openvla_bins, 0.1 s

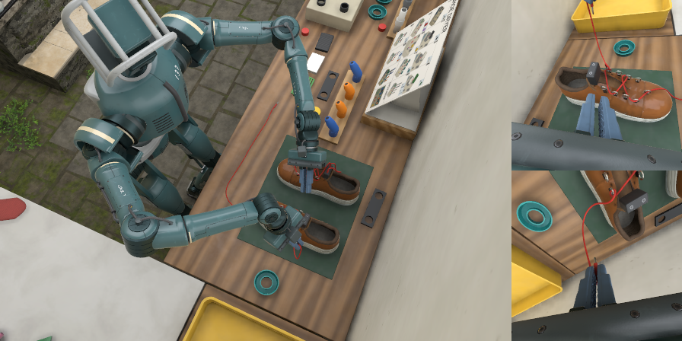R 117 205 1196, 44 54 72, 63 -75 18, 5. L 157 56 1328, 0 98 22, -86 -12 49, 8. Base. Camera 1392, -2 -43 -90

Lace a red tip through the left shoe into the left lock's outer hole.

133 115 136 124 122 127 1 135 121 127 124 123 131 21 128 128 128
